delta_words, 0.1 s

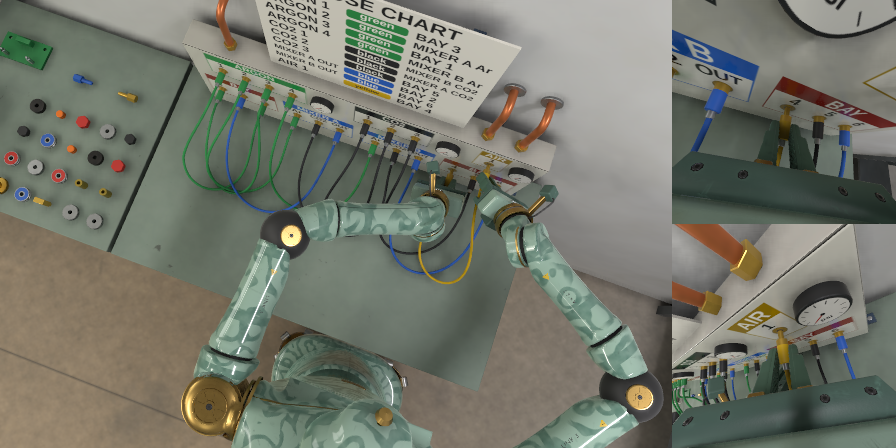R 323 1045 259, -14 66 74, 82 49 -29, 15. L 266 1161 283, 40 74 54, 91 -25 -34, 15. Base. Camera 2072, 0 99 16, 100 0 0

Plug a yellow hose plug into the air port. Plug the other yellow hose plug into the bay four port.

R right 2 away 6 tipaway 0 close 15 L right 2 away 5 tipaway 0 close 15 B500500500
